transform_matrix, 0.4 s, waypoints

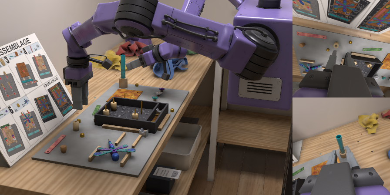R 540 -235 109, 86 -21 -46, -24 -97 0, 32. L 576 151 92, 0 0 -100, 2 -100 0, 31. Base. Camera 11 1278 597, 28 -89 -36, -95 -30 1
right matrix: 0.451 -0.241 0.859 0.540 -0.111 -0.970 -0.214 -0.235 0.886 0.001 -0.464 0.109; gripper: 0.032
left matrix: 1.000 0.016 -0.003 0.576 0.016 -1.000 -0.002 0.151 -0.003 0.002 -1.000 0.092; gripper: 0.031
base: 0.000 0.000 0.000

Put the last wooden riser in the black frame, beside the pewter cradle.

right matrix: 0.451 -0.242 0.859 0.540 -0.111 -0.970 -0.215 -0.236 0.886 0.001 -0.465 0.109
left matrix: 1.000 0.016 -0.001 0.584 0.016 -1.000 0.000 0.172 -0.001 0.000 -1.000 0.091
